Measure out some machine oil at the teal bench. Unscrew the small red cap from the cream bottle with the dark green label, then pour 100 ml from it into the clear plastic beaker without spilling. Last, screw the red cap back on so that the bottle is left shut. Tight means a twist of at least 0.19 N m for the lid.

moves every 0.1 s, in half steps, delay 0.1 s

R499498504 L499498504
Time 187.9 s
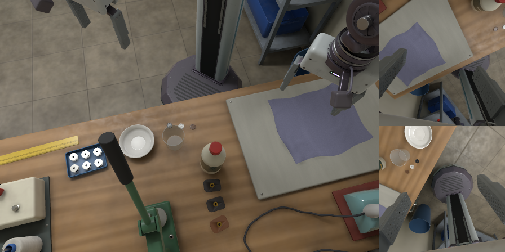C568 R450616349500600500415500552104e435541410 L561623312500600500414500552104e593540365

L495508503497502503500
L489522501491502508500
R501500504 L484540499483504514500
L478556498478506518500
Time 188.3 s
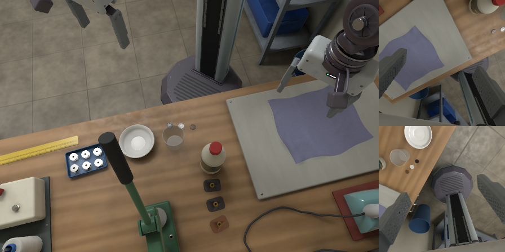C568 R449616349500600500415500552104e435541410 L560626311497600496415499553104e595542365

L470568495474510524500
L466576496472510525500
L464578495469510526500
L461578497469510528500
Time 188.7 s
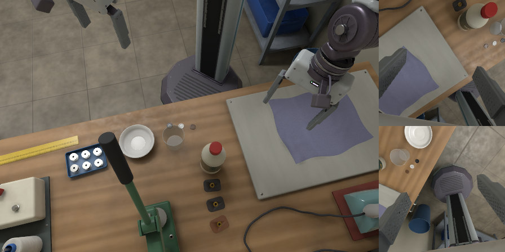C568 R450616349500600500415500552104e435541409 L554641310481596479419496558104e610557365

L466568496472510525500e563640506
L471556498475508522500e542608513
L473548500478506518500e526558518
L470550502478508518500e515516519
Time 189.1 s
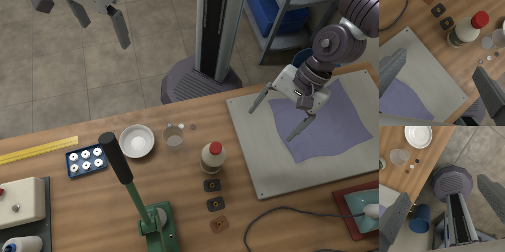C568 R450616349500600500415500552104e435541409 L548654308464586464424495564104e623582367

L468562501475510522500e510502515
L469570499472510525500
L469574499471508529500
L471572498469508528500
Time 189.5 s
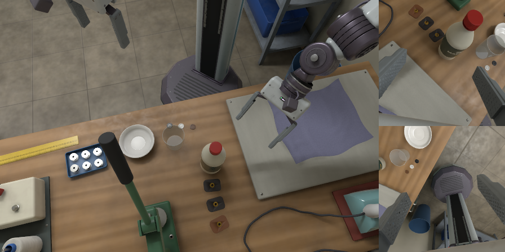C568 R449616349500600500415500552104e435541410 L541667308449572453429495570104e625585370

L471572498469510528500
L473570500469510526500
L473566500470508524500
L477558501473506521500
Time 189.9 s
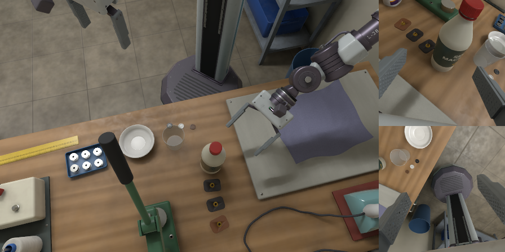C568 R450616349500600500415500552104e435541409 L535681307434551445434497575104e625600367

L480548503478506518500
L486536504483506514500
hold
L499504504
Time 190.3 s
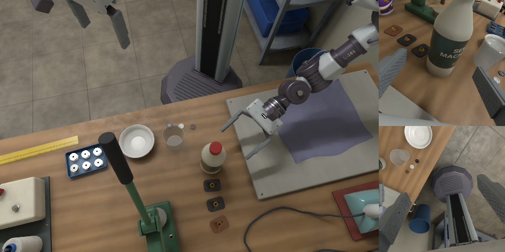C568 R450616349500600500415500552104e435541409 L531691307427535442438500578104e622618367

hold
hold
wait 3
L499496504
hold
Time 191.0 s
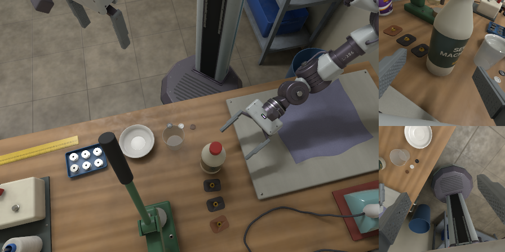C568 R450616349500600500415500552104e435541409 L531691307427535442438500578104e622620367

L499496504
hold
hold
L480500498
L459502490
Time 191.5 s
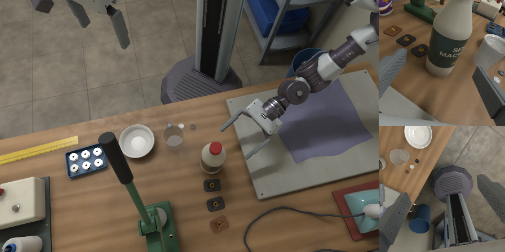C568 R450616349500600500415500552104e435541409 L531691307427535442438500578104e621620367

L442504472
L435506458
L433506453
L438506455500500500492
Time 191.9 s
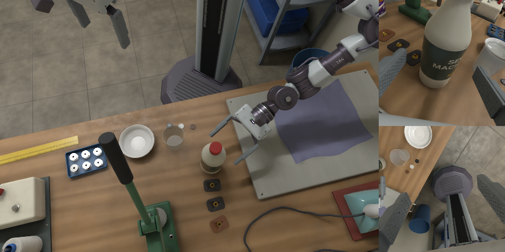C568 R450616349500600500415500552104e435541409 L521692302427535442438500578104e617627365

L450506464
L462502472
L479500487
hold
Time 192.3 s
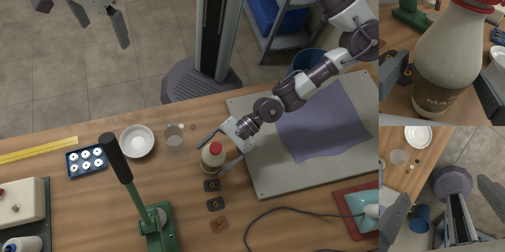C568 R450616349500600500415500552104e435541409 L510694294426534442438500578096e610635361

L499498502
L499498502500500500461
L499498502
hold
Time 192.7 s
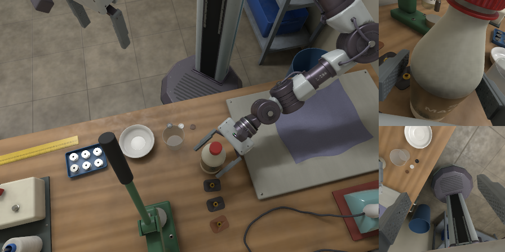C568 R450616349500600500415500552104e435541410 L509694293426535442438500578095e609636361

hold
hold
hold
hold
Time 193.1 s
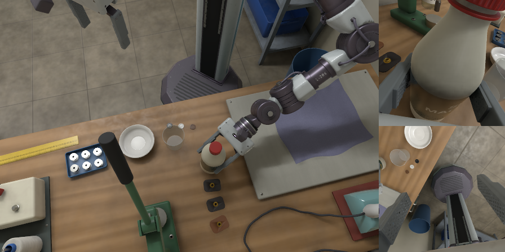C568 R450616349500600500415500552104e435541409 L509694293426535442438500578071e609636361

hold
L499496504
L501484504
L501470504
